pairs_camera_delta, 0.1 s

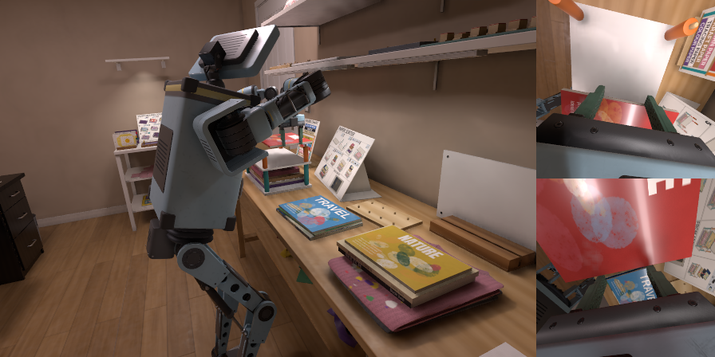R 109 -162 1376, 8 96 26, 96 -14 24, 70. L 29 -245 1647, 5 93 35, 96 -15 24, 71. Base. Camera 535, -7 -95 -31

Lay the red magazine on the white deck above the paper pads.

R: position x=-3 y=-4 z=+5 rotation rx=+1.9 ry=-0.5 rz=-0.1 grip=-1 | L: position x=+3 y=+1 z=-10 rotation rx=-1.5 ry=+0.3 rz=+0.0 grip=-1 | base forward=+5 left=+26 turn_left=+0.8
